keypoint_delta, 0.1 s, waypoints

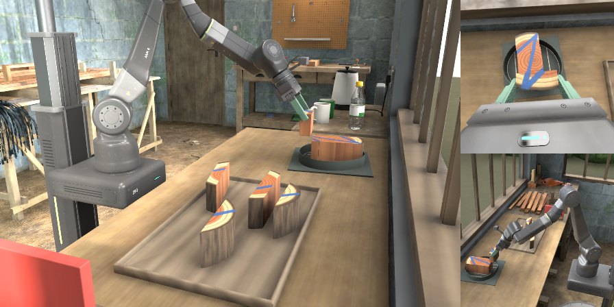R 240 246 1223, 55 82 -18, -30 -1 -95, 79. Base. Camera 402, 0 29 96, 100 0 0

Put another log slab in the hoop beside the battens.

R505505515493499499508500515 B500500500
